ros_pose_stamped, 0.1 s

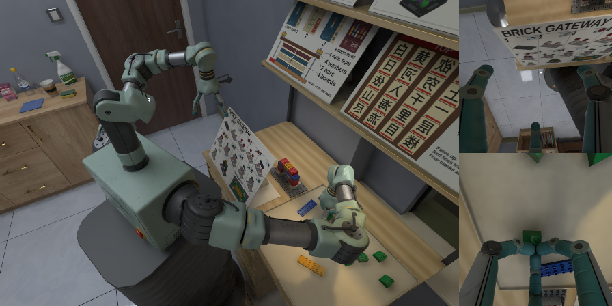R 509 -402 26, 0 0 -100, -55 84 0, 4, tips 0 -10 132, 10 5 131, -9 5 132. L 483 181 336, 0 0 -100, 0 -100 0, 142, tips 0 82 147, 71 -41 147, -71 -41 147. Base. Camera -127 -508 944, 51 51 -70, 65 -76 -8
right_pose: {position: {x: 0.5093, y: -0.4016, z: 0.0255}, orientation: {x: -0.285, y: 0.958, z: 0.002, w: 0.001}}
right_gripper: {position: 0.0043}
right_thumb: {thumb_x: 0.0000, thumb_y: -0.0096, thumb_z: 0.1317}
right_index: {index_x: 0.0096, index_y: 0.0051, index_z: 0.1314}
right_middle: {middle_x: -0.0087, middle_y: 0.0049, middle_z: 0.1315}
left_pose: {position: {x: 0.4830, y: 0.1806, z: 0.3363}, orientation: {x: -1.000, y: 0.000, z: 0.001, w: 0.001}}
left_gripper: {position: 0.1421}
left_thumb: {thumb_x: 0.0000, thumb_y: 0.0820, thumb_z: 0.1466}
left_index: {index_x: 0.0711, index_y: -0.0411, index_z: 0.1465}
left_middle: {middle_x: -0.0711, middle_y: -0.0411, middle_z: 0.1465}
base: {forward: 0.0000, left: 0.0000, turn_left: 0.000}

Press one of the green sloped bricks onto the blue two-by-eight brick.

right_pose: {position: {x: 0.5095, y: -0.4019, z: 0.0375}, orientation: {x: -0.285, y: 0.958, z: 0.002, w: 0.001}}
right_gripper: {position: 0.0000}
right_thumb: {thumb_x: 0.0000, thumb_y: -0.0066, thumb_z: 0.1296}
right_index: {index_x: 0.0050, index_y: 0.0030, index_z: 0.1285}
right_middle: {middle_x: -0.0046, middle_y: 0.0028, middle_z: 0.1290}
left_pose: {position: {x: 0.4829, y: 0.1807, z: 0.3363}, orientation: {x: -1.000, y: 0.000, z: 0.001, w: 0.000}}
base: {forward: 0.0000, left: -0.0001, turn_left: 0.000}
